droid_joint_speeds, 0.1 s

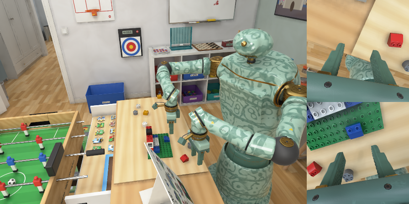R joints 103 34 -94 107 -125 102 -112, 503 -126 94, 1 1 -100, -46 -89 -1, 48. L joints 95 32 -80 101 122 -118 97, 525 128 108, 0 0 -100, -17 -98 0, 48. Torso joints 199. Base. Camera 974 661 780, -37 -79 -49, -89 45 -4

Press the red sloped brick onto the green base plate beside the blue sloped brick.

[-0.03, 0.68, 0.00, 0.02, 0.02, -0.08, -0.29, 0.57, -0.20, -0.66, -0.16, -0.42, -0.39, 0.23, 0.48, 0.57, 0.008, 0.000, 0.000, 0.00]
